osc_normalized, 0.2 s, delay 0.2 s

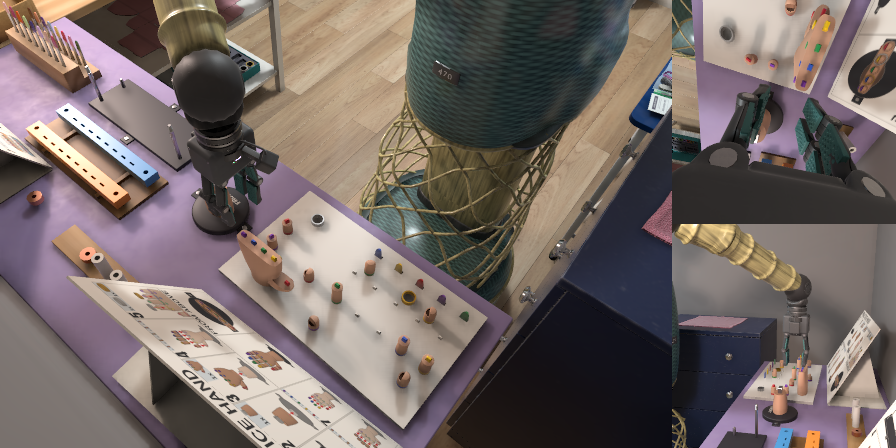R 680 -71 973, 0 -1 -100, 100 4 0, 46. Camera 952 375 1628, -44 -37 -82, -67 74 2

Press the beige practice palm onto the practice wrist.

[0.032, 0.128, -0.036, 0.000, 0.000, 0.001, 0.19]
